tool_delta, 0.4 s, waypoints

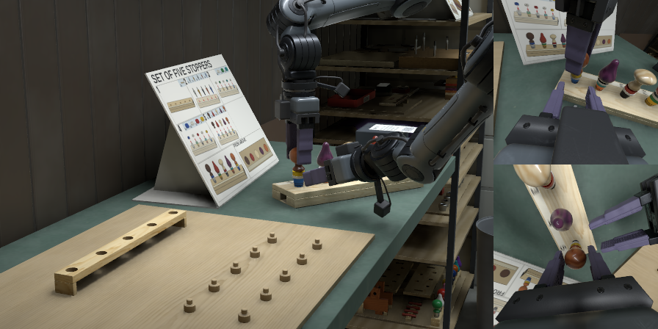R 103 343 1504, 0 100 0, 31 0 -95, 46. L 141 374 1457, -57 36 74, 79 0 61, 43. Base. Camera 439, 0 23 97, 100 1 0

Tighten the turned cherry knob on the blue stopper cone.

R500499500500500398500 L500500500 B500500500
